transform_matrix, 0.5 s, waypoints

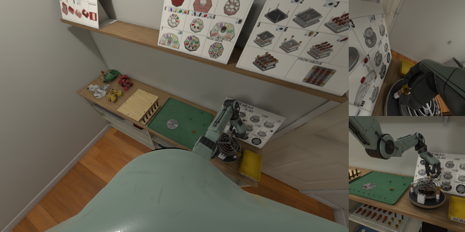R 448 -497 1011, 1 -1 -100, -79 -61 0, 30, tips 19 32 149, 31 81 150, 8 81 150, -13 48 80. Base. Camera 101 -7 1807, 56 -5 -83, -10 -100 0
matrix: 0.611 -0.792 0.011 0.448 -0.791 -0.611 -0.009 -0.497 0.014 -0.003 -1.000 1.011; gripper: 0.030; thumb: 0.019 0.032 0.149; index: 0.031 0.081 0.150; middle: 0.008 0.081 0.150; ring: -0.013 0.048 0.080
base: 0.000 0.000 0.000

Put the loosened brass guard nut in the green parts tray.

matrix: 0.269 -0.963 -0.001 0.448 -0.963 -0.269 0.001 -0.497 -0.001 0.001 -1.000 1.013; gripper: 0.031; index: 0.030 0.082 0.150
